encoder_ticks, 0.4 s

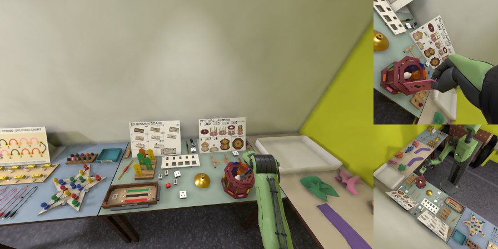R joints 20 14 111 -88 -22, 564 -283 1081, 11 -45 -89, 97 23 1, 0, tips 14 40 124, 23 54 125, 6 53 126, -10 43 56. Torso joints 856. Base. Camera 138 9 1629, 81 8 -58, 10 -99 0
2272,2206,3314,1050,1799,0,14,40,124,23,54,125,6,53,126,-10,43,56,856,0,0,2048

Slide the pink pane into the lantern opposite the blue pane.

2264,2203,3306,1065,1801,0,15,56,118,22,46,122,5,44,121,-10,43,56,856,0,0,2048
